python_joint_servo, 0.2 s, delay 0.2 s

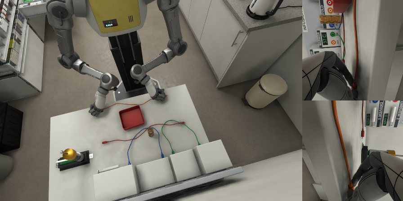R joints -7 24 -49 110 -54 -94 32, 393 -303 887, 2 -81 -59, 100 -2 6, 0, tips 18 37 122, 19 60 124, 7 47 76, -11 44 68. L joints 7 18 -69 104 -50 -105 35, 411 162 887, 16 79 -59, -98 17 -5, 1, tips 17 -36 122, 19 -59 123, 7 -47 77, -11 -44 69. Torso joints 874. Base. Camera 870 1 1811, -44 7 -90, 25 97 -5
right.servo_j([-0.125, 0.424, -0.850, 1.921, -0.934, -1.649, 0.559])
right.gripper.move(0.000)
right.move_thumb(0.018, 0.037, 0.122)
right.move_index(0.019, 0.060, 0.124)
right.move_middle(0.007, 0.047, 0.076)
right.move_ring(-0.011, 0.044, 0.068)
left.servo_j([0.118, 0.315, -1.196, 1.810, -0.874, -1.833, 0.605])
left.gripper.move(0.001)
left.move_thumb(0.017, -0.036, 0.122)
left.move_index(0.019, -0.059, 0.123)
left.move_middle(0.007, -0.047, 0.077)
left.move_ring(-0.011, -0.044, 0.069)
torso.move(0.874)
base.move(0.000, 0.000, 0.000)

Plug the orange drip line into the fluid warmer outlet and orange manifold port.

right.servo_j([-0.127, 0.426, -0.849, 1.939, -0.931, -1.658, 0.545])
right.move_thumb(0.018, 0.049, 0.119)
right.move_index(0.021, 0.049, 0.118)
right.move_middle(0.007, 0.047, 0.071)
right.move_ring(-0.011, 0.044, 0.063)
left.servo_j([0.109, 0.308, -1.180, 1.823, -0.887, -1.829, 0.581])
left.gripper.move(0.000)
left.move_thumb(0.018, -0.049, 0.118)
left.move_index(0.021, -0.051, 0.119)
left.move_middle(0.007, -0.047, 0.073)
left.move_ring(-0.011, -0.044, 0.064)
torso.move(0.873)
